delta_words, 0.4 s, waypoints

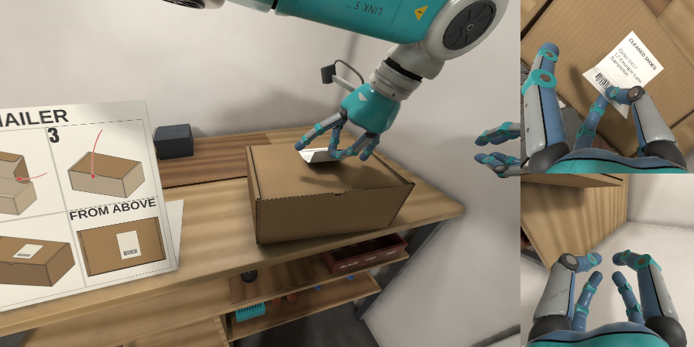R 388 156 284, -12 49 86, 65 -62 44, 23, tips 0 -18 123, 18 0 123, 0 18 123, -18 0 124. L 143 184 324, -31 92 21, -13 -27 96, 0, tips 0 6 122, 76 0 122, 0 -3 122, -75 0 122. Base. Head 24 36. Camera 1152, 0 59 81, 100 0 0

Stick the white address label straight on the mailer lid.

R right 0 close 1t500500500i500500500m500500500r500500500 L right 1 down 11 near 6 tipnear 4 cw 2 tipright 9t500494497i500500500m500511492r500500500 B500500500
